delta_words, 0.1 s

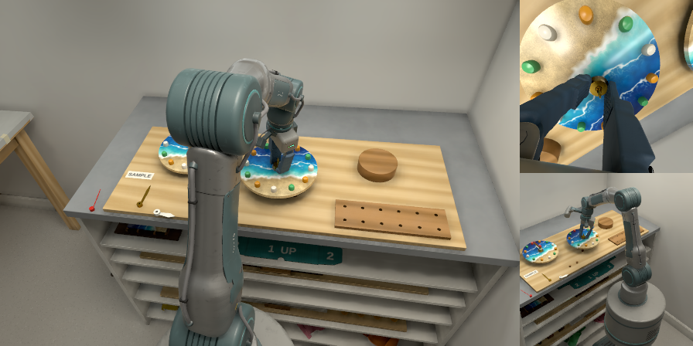R 10 706 756, -8 99 14, -45 -16 88, 25. Base. Camera 789, -4 71 71, 100 5 0

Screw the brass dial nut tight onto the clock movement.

R away 1 tipnear 1 cw 2 close 11 B500500500
